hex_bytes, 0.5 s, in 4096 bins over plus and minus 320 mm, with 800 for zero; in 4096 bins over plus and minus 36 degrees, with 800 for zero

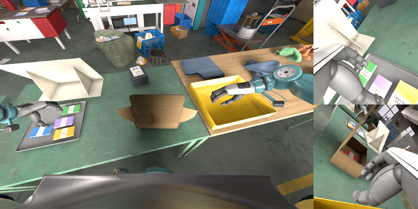R 303 409 307, -26 97 5, -95 -26 18, 35, tips 15 22 124, 21 72 125, 4 72 125. L -514 459 251, 1 100 2, -16 2 -99, 74, tips 15 -2 124, 21 -91 126, 4 -91 125. Base. Head 0 54. Camera 1378, 0 81 58, 100 0 0

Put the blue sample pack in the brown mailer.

800800800800800800A258008008008008008008008008005DB8D884F7FC7EE41F3AD800800800800800800800800800800800800800800
